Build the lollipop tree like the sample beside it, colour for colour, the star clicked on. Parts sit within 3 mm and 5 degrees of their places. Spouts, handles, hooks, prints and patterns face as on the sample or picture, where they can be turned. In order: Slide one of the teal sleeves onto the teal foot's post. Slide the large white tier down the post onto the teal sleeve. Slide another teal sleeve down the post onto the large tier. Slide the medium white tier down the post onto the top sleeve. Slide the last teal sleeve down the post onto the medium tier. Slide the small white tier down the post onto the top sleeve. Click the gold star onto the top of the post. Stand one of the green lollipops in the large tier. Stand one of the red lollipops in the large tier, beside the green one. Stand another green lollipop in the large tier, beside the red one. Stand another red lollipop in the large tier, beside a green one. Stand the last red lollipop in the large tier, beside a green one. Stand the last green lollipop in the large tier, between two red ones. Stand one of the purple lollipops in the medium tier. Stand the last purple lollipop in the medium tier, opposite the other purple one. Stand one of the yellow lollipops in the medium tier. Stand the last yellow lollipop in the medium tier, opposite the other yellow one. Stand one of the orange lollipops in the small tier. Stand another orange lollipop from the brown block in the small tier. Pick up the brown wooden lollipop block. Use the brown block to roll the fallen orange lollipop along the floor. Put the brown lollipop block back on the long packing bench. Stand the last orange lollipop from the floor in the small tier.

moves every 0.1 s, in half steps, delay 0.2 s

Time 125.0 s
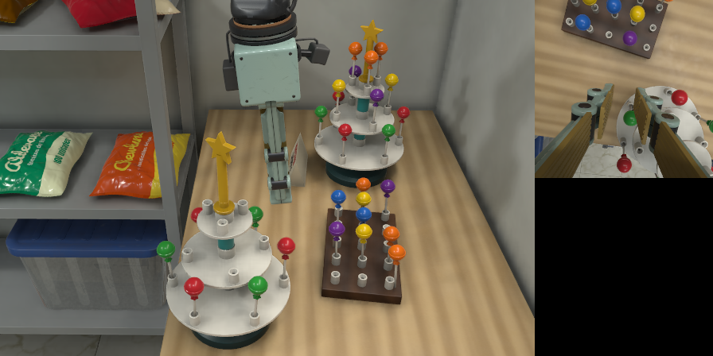C536 R512630426509600497501497400032e461466355

R573544499504518501500
R550544500504516501500
R527534500504512499500
R510526499503506497500
R500510500503502497500
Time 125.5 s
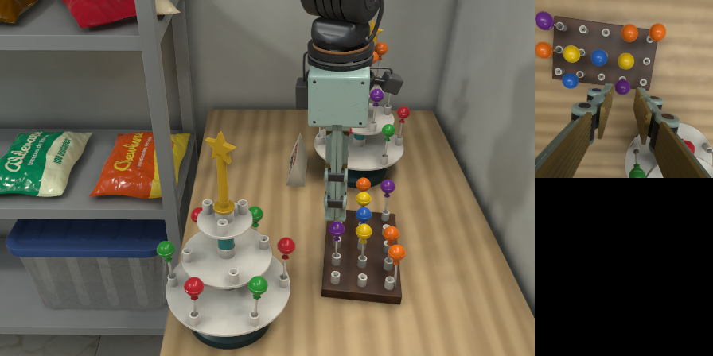C536 R530638426504600498485499401032e473477355

hold
R500500500
hold
R500502500
R500508500
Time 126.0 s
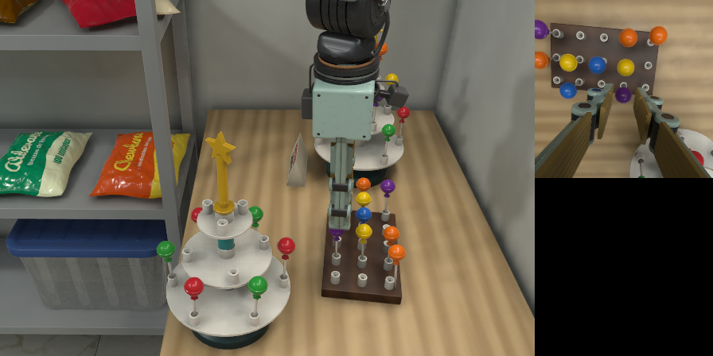C536 R531642426505600500482500402032e474479356

R502516499
R502526499499500498500
R500530500
R498524501
R500514500
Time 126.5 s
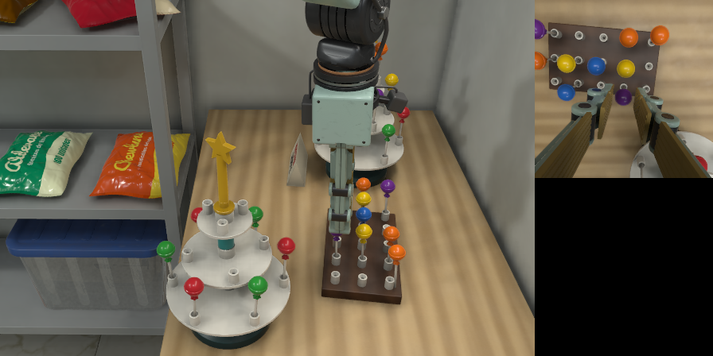C536 R531646426505600499482500402032e475482357

hold
R500502500
hold
R500500500500500500492
hold
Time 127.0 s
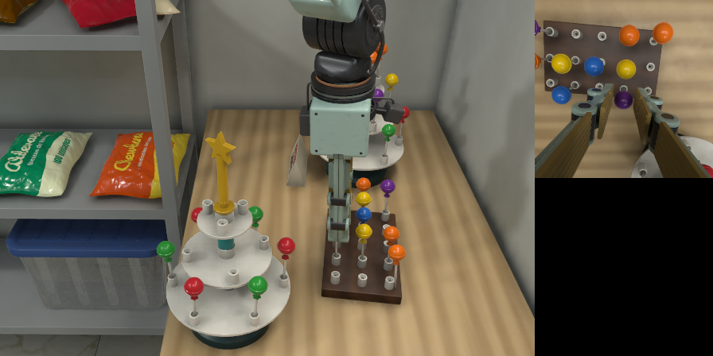C536 R531649426506600499482500402032e475483358

hold
R500502500
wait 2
R500464500
R496430495500502500500
R482416468501514502500
